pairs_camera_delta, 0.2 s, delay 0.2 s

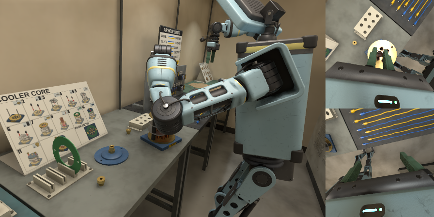R 320 -321 1296, -9 94 32, 46 -25 85, 110. L -14 -90 943, -6 66 75, 99 10 -1, 18. Base. Camera 493, 9 -94 -32

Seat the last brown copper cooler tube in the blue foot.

R: position x=+0 y=+0 z=+0 | L: position x=-6 y=+55 z=+19 grip=-9 | base forward=+0 left=+0 turn_left=+0.0
